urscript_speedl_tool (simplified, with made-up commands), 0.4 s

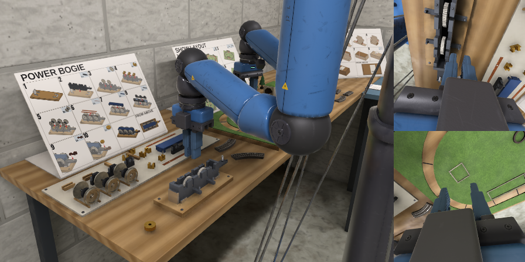R 182 342 1189, 0 100 0, 88 0 48, 40. L -10 374 782, 0 100 0, -79 0 61, 12. Base. Camera 460, 0 37 93, 100 0 0

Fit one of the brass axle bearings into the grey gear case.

right: speedl(in_tool([0.000, 0.000, 0.000, 0.00, 0.00, 0.00]), a=5)
right: rq_move(147)
left: speedl(in_tool([-0.055, 0.234, 0.008, 0.00, 0.00, 0.02]), a=5)
left: rq_move(201)
set_base([0.000, 0.000, 0.000])
